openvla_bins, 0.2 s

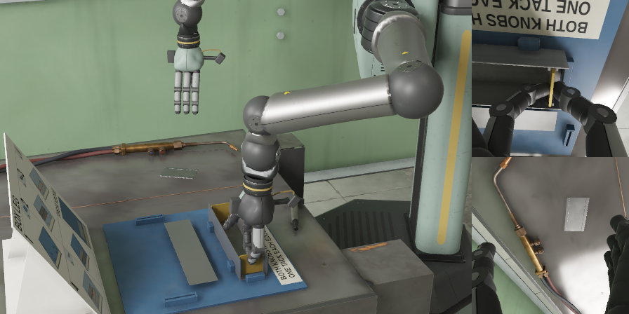R -121 -158 1942, 1 91 42, -11 42 -90, 126, tips 0 -75 145, 23 74 147, 0 74 147, -23 74 147. L 31 201 1494, -8 92 39, 28 40 -87, 0, tips 0 10 146, 23 -104 128, 0 -6 145, -23 -103 129. Base. Camera 1330, -1 -91 -42

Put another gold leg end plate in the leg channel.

128 128 128 128 128 128 255 128 128 128 128 128 128 128 128 128 128 128 128 128 129 129 128 128 128 0 128 128 128 128 128 128 128 128 128 128 128 128 128 128 128
